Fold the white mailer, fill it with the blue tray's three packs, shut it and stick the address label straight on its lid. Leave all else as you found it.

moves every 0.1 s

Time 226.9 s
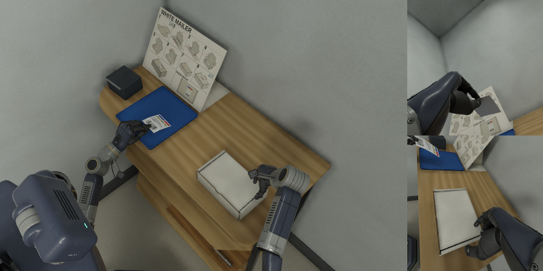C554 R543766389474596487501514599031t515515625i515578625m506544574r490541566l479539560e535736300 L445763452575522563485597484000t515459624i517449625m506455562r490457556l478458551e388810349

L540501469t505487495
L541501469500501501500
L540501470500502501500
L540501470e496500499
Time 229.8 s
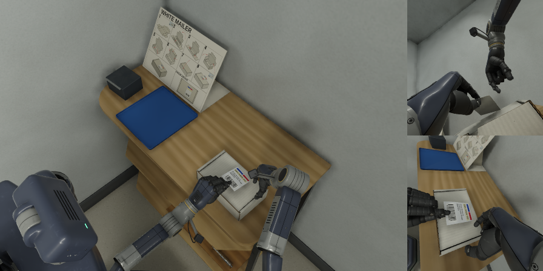C554 R542766390474596487501514599031t515515625i515578625m506544574r490541566l479539560e535736300 L519769395578526557481597482000t515459624i517449625m506455562r490457556l478458551e418782310

R480503511 L497501499493499495500
R477504513 L496501498492499494500
R478505513 L496503498493499494500
R480506511e499501506 L497505498495499497500e501496497
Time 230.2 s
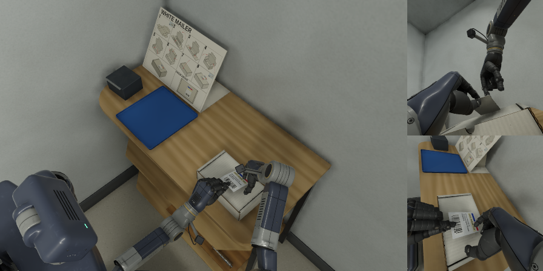C554 R533768395474596487501514599031t515515625i515578625m506544574r490541566l479539560e534738303 L518770394579525555490595471000t515459624i517449625m506455562r490457556l478458551e419777306

R485507508 L498508499496500500500e499501500
R491509504 L498509500497501501500t506488495
R495512501 L498509500498500501500
R498512499 L499506500499500501500
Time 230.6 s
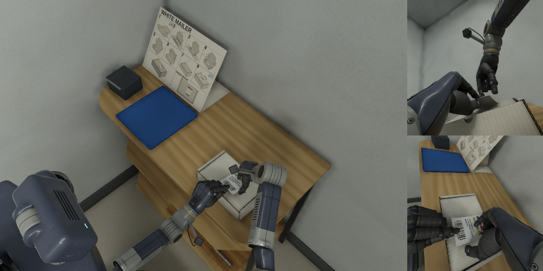C554 R530773397474596487500514599031t515515625i515578625m506544574r490541566l479539560e534739304 L518774394579529554488594467000t516459624i517449625m506455562r490457556l478458551e418777306

R499509499
R498507499
R498505499
R498505500
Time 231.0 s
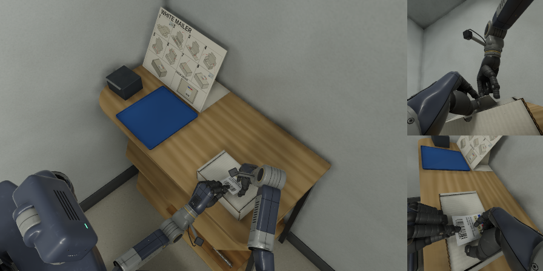C554 R530776397474596487501514599031t515515625i515578625m506544574r490541566l479539560e534742303 L518775394579529554488594468000t516459624i517449625m506455562r490457556l478458551e418777306

R498505500
R498504499
hold
hold
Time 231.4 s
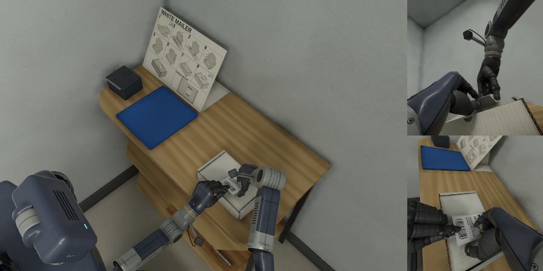C554 R530777397474596488501513599030t515515625i515578625m506544574r490541566l479539560e534742303 L518774394579529554488594468000t516459624i517449625m506455562r490457556l478458551e418777306

Ri499501501
Le504495498
Ri499502501 Le507489496
R499504499 Lt504489496i502510496e508487496
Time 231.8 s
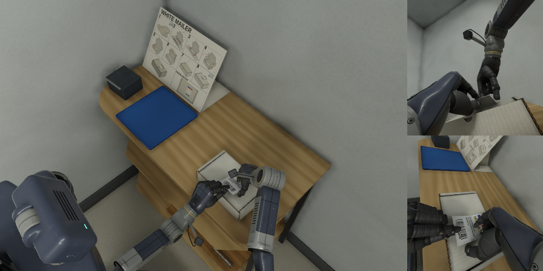C554 R530776397474596488501512599030t515515625i515577626m506544574r490541566l479539560e534742303 L518774394579529554488594468000t516459624i517449625m506455562r490457556l478458551e420775305

R499505499 Lt502496499i501504499
R499507500i499503500 Lt500501500i500499500
R499509499 L499499500t500502500i499498500e498504501
R499510499 Lt500503500i499496500
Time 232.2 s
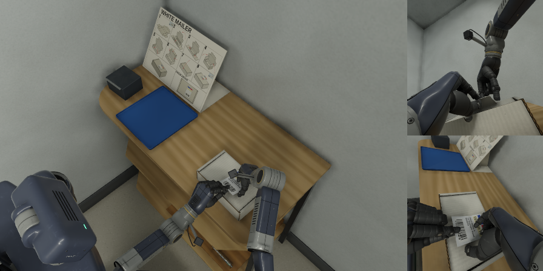C554 R530777397474596489501512599030t515515625i515576625m506544574r490541566l479539560e534743303 L517774394579529554488594467000t515462624i517450625m506455562r490457556l478458551e421774305

Ri499505500 L499498500t500503499i499494500
Lt500505500i498485501m500501505r500501502l500500502
L499498500t500506500i498489500m500501506r500502506l500501504
Ri499506501 L499497500i499495500m500501507r500502504l501502506
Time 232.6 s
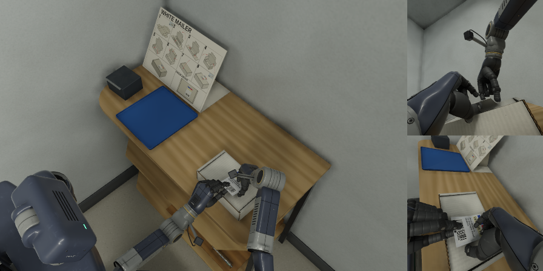C554 R530777397474596489501511599030t515515625i515576625m506544574r490541566l479539560e534743302 L517774394579529554488594468007t514469624i515438626m506456567r490459560l478459554e420774305

Ri499507501 L499497500t501503500m500499504r500503504l500501504
L498498499m500500502r500502503l500500503
Ri499508501 L495498496m500500502r500501503l500500502
L492498494m500500502r500500502
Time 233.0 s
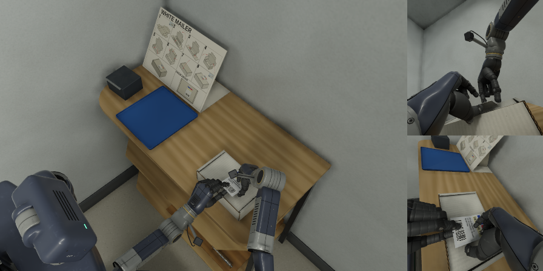C554 R530777397474596489500511599029t515515625i516575625m506544574r490541566l479539560e534743302 L517773393579529554488594468011t514473625i515439626m506456571r490461563l478460558e420773305

Ri499509501 L489497491t502497500m500500502r500500502
Ri498510500 L488497490t501496499m500500502l500501501
Ri497513500 L491497493t501494499r500499501e495493493
Ri496515501 Lt501493498r500499501
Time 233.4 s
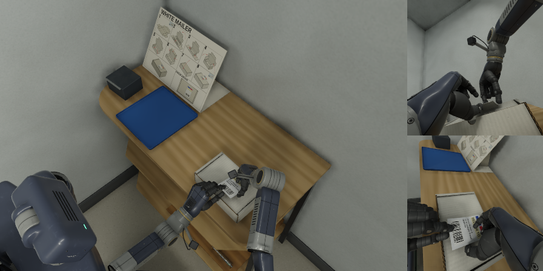C554 R529777397474596489500512599028t515515625i516573624m506544574r490541566l479539560e534743302 L513772390579528554488594468007t516470624i515439626m507456573r490460565l478461559e417771302

Ri496516501 Lt500496500m500501501r500499501l501500501
Ri496516501
Ri496516500
Ri496517500
Ri496518500 L500501502
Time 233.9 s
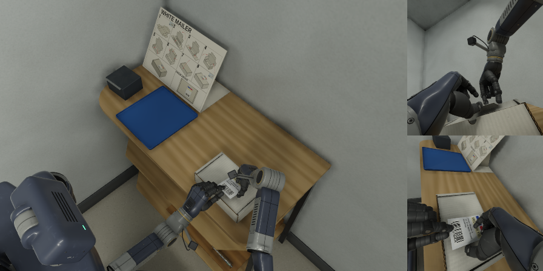C554 R529777396474596489500512599029t515515625i516574625m506544574r490541566l479539560e534743303 L513772390579529554488594468004t516467625i515440626m507457574r490460566l479461560e417771301

Ri496519500 L501501503
Ri496520500
hold
Ri496521499
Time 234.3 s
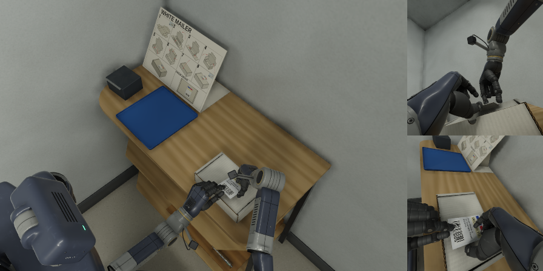C554 R529777396474596489500512599029t515515625i515575625m506544574r490541566l479539560e534743302 L513772390579529554488594468004t516467625i515440626m507457574r490460566l479461560e417771302

Ri496521499
Ri496521499 L501499502
Ri496522499 L501494502
Ri496522498 L499489504499500501500
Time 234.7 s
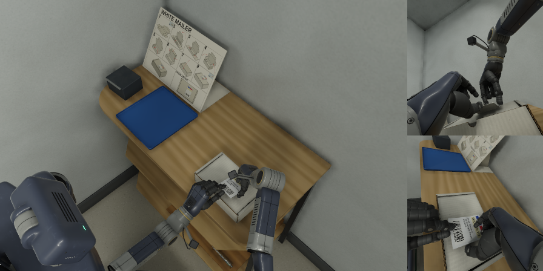C554 R529777396474596489500512599030t515515625i515576625m506544574r490541566l479539560e534743302 L514771391579529554488594467004t516467625i515440626m507457574r490460566l479461560e418771302

L495490515499498506500
Ri496522498 L492494525499496510500
L492497526499497510500e497522513
L493498521499498508500e492531518
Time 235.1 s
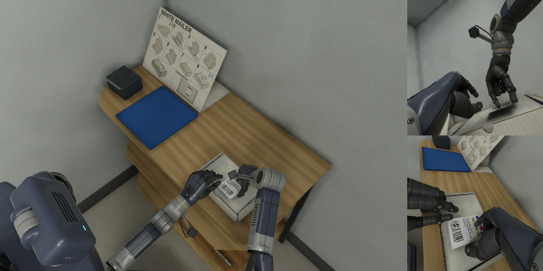C554 R529777396474596489500511599031t515515625i514579625m506544574r490541566l479539560e534743302 L510768400572540556477591466004t516467625i515440626m507457574r490460566l479461560e417776305

Ri497519499 L493497521499496507500e488542529
L493497522499496507500
R501509501 L494500525499497509500
R501508502i498518499 L494504528498497510500
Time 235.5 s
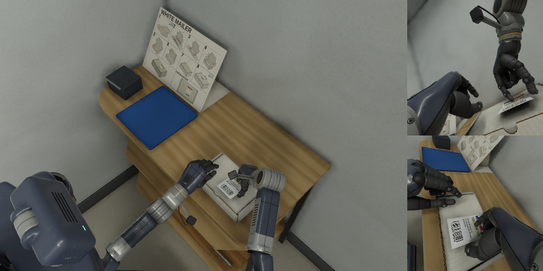C554 R529776396474596489500511599032t515515625i514580625m506544574r490541566l479539560e534743302 L508767408565547559470588463004t516467625i515440626m507457574r490460566l479461560e410799326

R501507502i498517499 L500512521498498508500
R500506501i498516499 L505517513
R500505500i498515499 L505515506
L501512503500500500500
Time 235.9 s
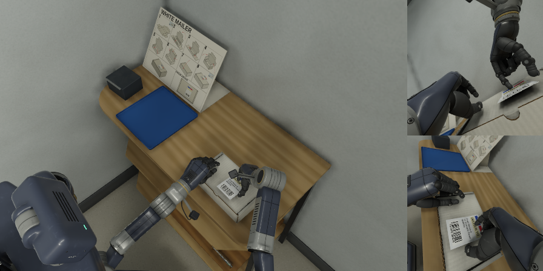C554 R530776397474596489500512599034t515515625i514585626m506544574r490541566l479539560e534743303 L509774415561553560464585461004t516467625i515440626m507457574r490460566l479461560e411802332

Ri498511499 L499511501
Ri499509499 L499510501
Ri499507499 Lt499501500
Ri499506499 L500504501t499504501
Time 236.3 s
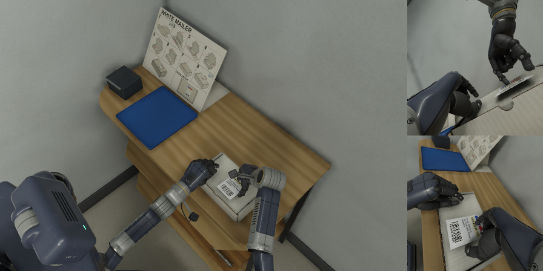C554 R530776396474596488500512599034t515515625i514585625m506544574r490541566l479539560e534743303 L508777414561553560464585461000t516462623i515440626m507457574r490460566l479461560e410802331

Ri499504500 Lt499506501
Ri499503500 L500503502t499508502
Ri499502500 Lt499509502
Ri500501500 Lt499510502
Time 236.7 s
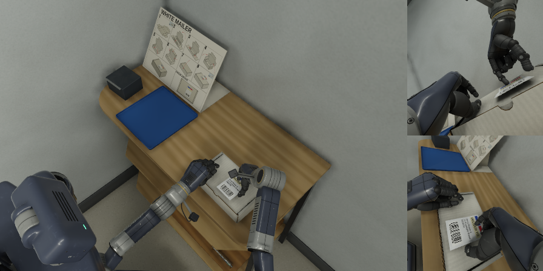C554 R530776397474596489501512599034t515515625i514584625m506544574r490541566l479539560e534743303 L508777414561553559464585461000t515462623i515440626m507457574r490460566l479461560e410801331

Ri500500501 Lt499511503
Ri500499500 Lt499512503
Ri500498500 Lt499513503
Ri500498500
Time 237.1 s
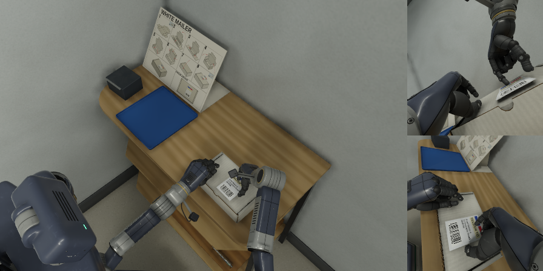C554 R530776397474596489501512599033t515515625i515583625m506544574r490541566l479539560e534743303 L508777414561553559464585461000t515462623i515440626m507457574r490460566l479461560e410801331

Ri500497500 Lt499514503
Ri500496500 Lt499515503
Ri500495500 Lt499516503
Ri500494500 L500505502
R496505497i500494500 L500507502t499517503
R492506495i500493500 L500508502
R487506492i501494500e501501493 Lt499518503
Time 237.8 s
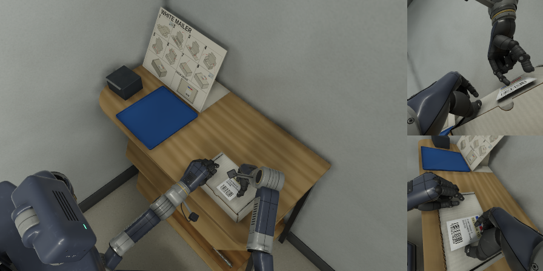C554 R529776396474596489501512599032t515515625i514579625m506544574r490541566l479539560e534743302 L508777414561552559465585462000t515462624i515440626m507457574r490460566l479461560e410801330

R481506489e502500490 Lt498520503e501498498
R477506488i501497501e502502489 Lt498521503
R476507487e502502489 Lt499522503
R477506488e501502492 L501507503t499523503
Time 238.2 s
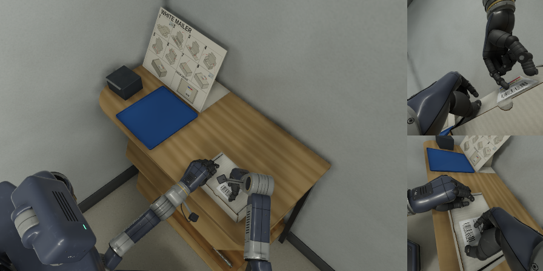C554 R520777392474596489501512599030t515515625i515576626m506544574r490541566l479539560e536743296 L508777414561552559465585462000t515462624i515440626m507457574r490460566l479461560e410802330

R478504489i501499500e501501493 Lt499524503
R487500493498499501500i501501500e500501497 Lt499524503
R502495498e500497502 Lt500525503e500498499
R516494503499499500500i500503500 Lt500526503
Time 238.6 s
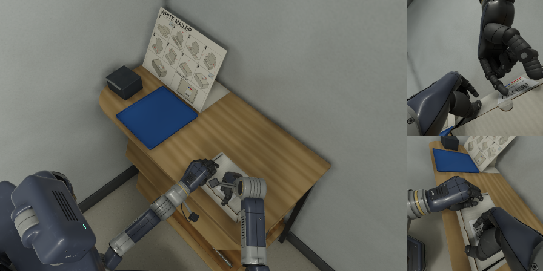C554 R516776389474596487500513599029t515515625i516576626m506544574r490541566l479539560e536743294 L508777414561552560465585462000t515463624i515440626m507457574r490460566l479461560e410801330

R527498506
R523504504 Lt500527503
R508508498 Lt500528503
R496507490 Lt500528502
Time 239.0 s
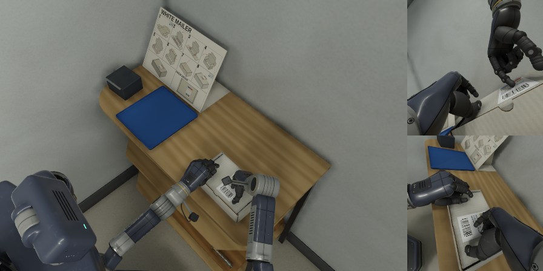C554 R524777390474596487500513599030t515515625i516578626m506544574r490541566l479539560e535744296 L508777414561552560465585462000t515463624i515440626m507457574r490460566l479461560e410801330

R491507482i499500500 Lt500529502
R490505479 Lt500529502
R491502482i500497500e501499485 Lt500530503
R497498494i500496500
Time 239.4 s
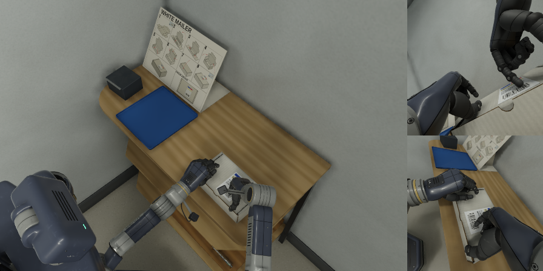C554 R521777383474596488500512599032t515515625i515581625m506544574r490541566l479539560e536745288 L508777414561552560465586462001t515464623i515440626m507457574r490460566l479461560e410801330

R505495510i500496500 Lt500531503
R510496521i500499500
R512501524 L500509502t500532503
R512504519i500501500 Lt500533503
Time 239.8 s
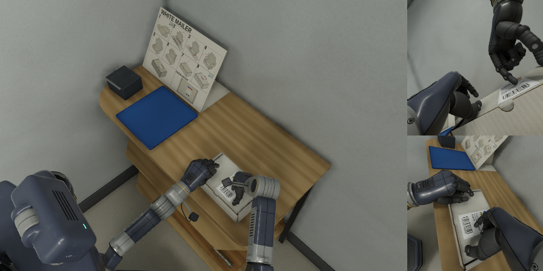C554 R525776390474596487500514599030t515515625i515577625m506544574r490541566l479539560e535743296 L508777414561552560465586462001t515464623i515440626m507457574r490460566l479461560e410801330

R512506511
R514505507 Lt499534503
R520504507i499504500e499495510
R520501507
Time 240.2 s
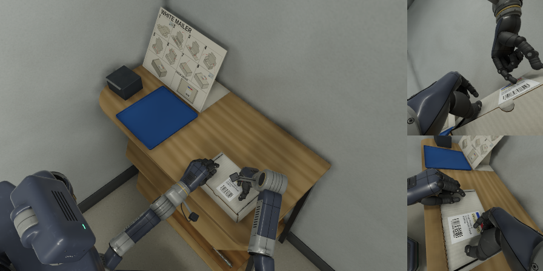C554 R531777394474596487499513599029t515515625i516574625m506544574r490541566l479539560e535742301 L508776414562551560465586462001t515465624i515440626m507457574r490460566l479461560e410801330

R516497505i499507501
R501495501i499507501 Lt500534502
R481495497
R473500495i500499500 Lt500534502
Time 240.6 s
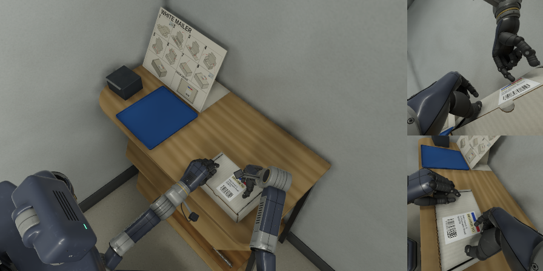C554 R532775395474596487500514599032t515515625i515581626m506544574r490541566l479539560e535741302 L508776414562552560465586462002t515465624i515440626m507457574r490460566l479461560e410801330

R477506495
R488508501i500498500 Lt500535502
R499506510
R505505517 Lt500535501
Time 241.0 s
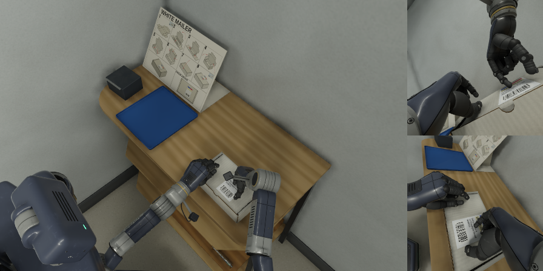C554 R526777395474596487500513599029t515515625i515574625m506544574r490541566l479539560e535743301 L508776414562551560465586462002t515465624i515440626m507457574r490460566l479461560e410801330

R509504521 Lt500534501
R509500519i499508501e495494521
R506494511i499510501e497491513 Lt500533502
R502492505i499510500e499491507 Lt500533502
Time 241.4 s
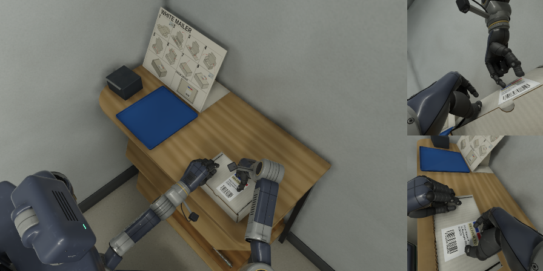C554 R529776402474596487500514599031t515515625i515578626m506544574r490541566l479539560e533741309 L508776414562551560465586462002t515465624i515440626m507457574r490460566l479461560e410801330

R500494501i500503500
Ri500498500
hold
hold
